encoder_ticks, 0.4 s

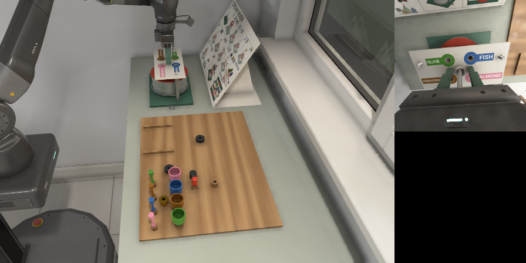R joints -43 52 55 0 73 43, 576 388 143, 0 0 -100, -1 -100 0, 40. Torso joints 458. Base. Camera 542 -761 773, 10 74 -66, 99 -12 0
1561,2643,2671,2046,2877,2540,40,458,0,0,2048

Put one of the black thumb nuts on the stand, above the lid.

1562,2627,2653,2046,2910,2539,40,458,0,0,2048
